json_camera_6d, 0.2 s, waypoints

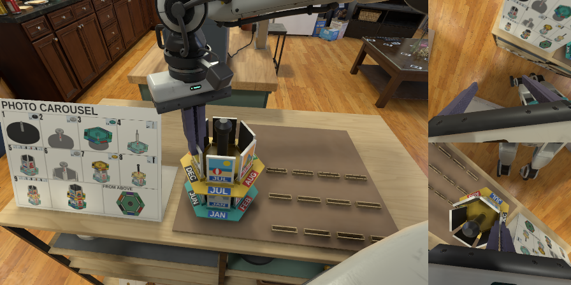R -38 9 446, 0 72 69, -91 29 -30, 5. L -472 85 162, 0 72 69, 90 -30 32, 128. Base. Head -26 44. Camera 1349, 0 -72 -69
{"right": {"position": [-0.038, 0.009, 0.446], "rotation": [0.413, 0.630, -0.657, -0.911, 0.286, -0.298], "gripper": 0.005}, "left": {"position": [-0.472, 0.085, 0.162], "rotation": [-0.439, -0.624, 0.647, 0.899, -0.304, 0.316], "gripper": 0.128}, "base": [0.000, 0.000, 0.000], "head": [-0.454, 0.767]}

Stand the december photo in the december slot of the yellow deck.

{"right": {"position": [-0.038, 0.009, 0.446], "rotation": [0.413, 0.630, -0.657, -0.911, 0.286, -0.298], "gripper": 0.018}, "left": {"position": [-0.472, 0.085, 0.162], "rotation": [-0.439, -0.624, 0.647, 0.899, -0.304, 0.316], "gripper": 0.128}, "base": [0.000, 0.000, 0.000], "head": [-0.455, 0.767]}
